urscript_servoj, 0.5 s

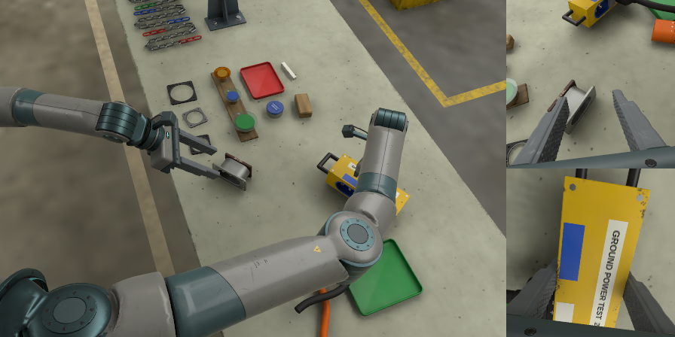R joints 68 57 -72 52 76 -83 -69, 641 -670 44, -3 -7 -100, 90 -44 0, 75. L joints 70 4 -83 100 51 -57 -151, 558 -271 155, 25 -66 -71, -93 -36 0, 60. Torso joints 783. Camera 19 -479 1032, 53 10 -84, 22 -97 2
servoj([1.1821, 0.9878, -1.2483, 0.9027, 1.3334, -1.4558, -1.2088]) # right
rq_move(106) # right
servoj([1.2251, 0.0753, -1.4572, 1.7456, 0.8916, -1.0004, -2.6422]) # left
rq_move(135) # left
set_torso([0.783])

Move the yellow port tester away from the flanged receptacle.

servoj([1.1662, 0.9710, -1.2562, 0.8764, 1.3289, -1.4363, -1.2112]) # right
rq_move(126) # right
servoj([1.2241, 0.0753, -1.4577, 1.7459, 0.8904, -0.9999, -2.6418]) # left
